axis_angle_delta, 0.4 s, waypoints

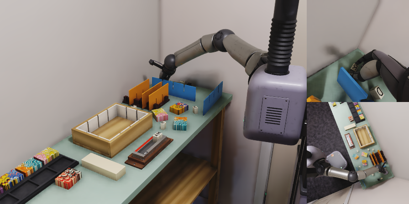R 577 -560 26, 44 0 -90, 0 -100 0, 13, tips 13 21 105, 13 56 105, 5 37 62, -9 34 55. Base. Camera 86 1042 734, 28 -85 -44, -95 -31 -1

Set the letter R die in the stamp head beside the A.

position: 0.0 0.1 3.3; gripper: 0.0; thumb: 0.0 0.6 -0.1; index: 0.0 -0.5 -0.1; middle: 0.0 0.0 0.0; ring: 0.0 0.0 -0.1
base: 0.0 0.0 0.0
